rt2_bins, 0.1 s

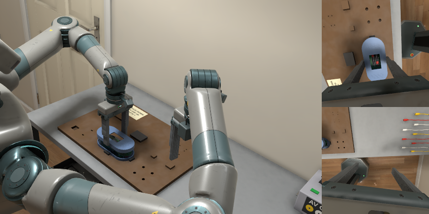R 443 -367 278, 0 0 -100, 0 -100 0, 128. L 483 93 70, 0 0 -100, -98 -19 0, 79. Base. Camera -91 -901 945, 52 66 -54, 81 -58 6

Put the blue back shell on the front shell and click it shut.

0 128 128 128 128 128 128 0 128 128 127 128 128 128 118 128 128 128
